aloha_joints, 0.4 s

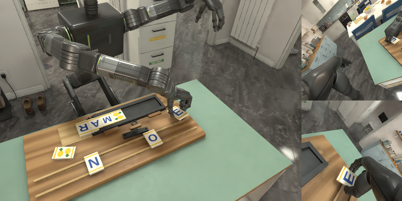R joints 112 4 -116 49 -33 53 113, 631 57 923, 18 2 -98, -2 100 1, 46, tips 15 13 124, 24 74 125, 7 74 126, -10 41 60, -21 40 54. L joints 130 70 -78 101 90 -98 31, 449 378 1151, 0 0 -100, -100 0 0, 96, tips 15 12 123, 21 -106 124, 4 -106 125, -13 -107 122, -28 -104 102. Torso joints 206. Base. Camera 1032 -425 1532, -57 47 -67, 62 78 2
[2.275, 1.228, -1.363, 1.762, 1.573, -1.712, 0.533, 1.00, 0.015, 0.012, 0.123, 0.021, -0.106, 0.124, 0.004, -0.106, 0.125, -0.013, -0.107, 0.122, -0.028, -0.104, 0.102, 1.950, 0.075, -2.020, 0.854, -0.584, 0.929, 1.967, 0.48, 0.015, 0.013, 0.124, 0.024, 0.074, 0.125, 0.007, 0.074, 0.126, -0.010, 0.041, 0.060, -0.021, 0.040, 0.054, 0.206, 0.000, 0.000, 0.000]

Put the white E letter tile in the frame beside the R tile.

[2.274, 1.229, -1.363, 1.762, 1.573, -1.712, 0.532, 1.00, 0.015, 0.012, 0.123, 0.021, -0.106, 0.124, 0.004, -0.106, 0.125, -0.013, -0.107, 0.122, -0.028, -0.104, 0.102, 1.902, 0.148, -1.927, 0.809, -0.559, 1.209, 1.634, 0.33, 0.015, 0.019, 0.124, 0.023, 0.072, 0.125, 0.007, 0.071, 0.125, -0.010, 0.041, 0.060, -0.021, 0.040, 0.054, 0.206, 0.000, 0.000, 0.000]
